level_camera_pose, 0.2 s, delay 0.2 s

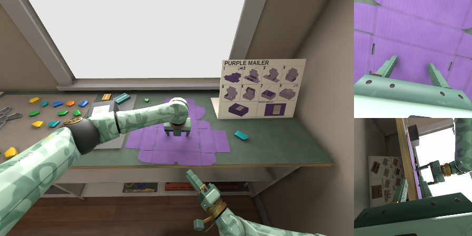R 51 536 201, -60 0 80, 0 -100 0, 30. L 3 519 394, 1 97 25, 100 0 -3, 81. Base. Head 0 46. Camera 1336, 0 72 69, 100 0 0
R513634300440500580500400500030 L501630349501597525600500497081 B500500500 E500500

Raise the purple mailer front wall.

L503632339499597525600500503081
